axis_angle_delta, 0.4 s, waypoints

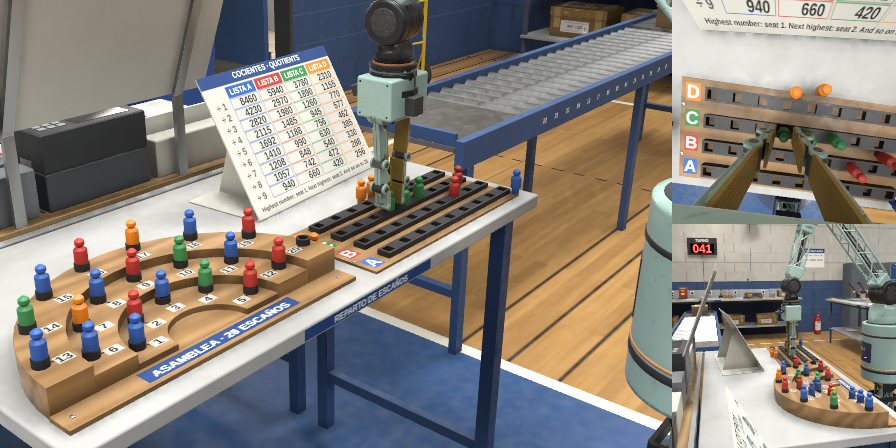R 625 103 891, 0 0 -100, 0 -100 0, 32. Base. Camera -308 1374 1487, 59 -71 -39, -76 -64 0

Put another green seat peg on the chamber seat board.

position: 0.0 0.0 0.4; rotation: -0.69 -0.70 -0.19 0.1; gripper: 1.5
base: 0.0 0.0 0.0
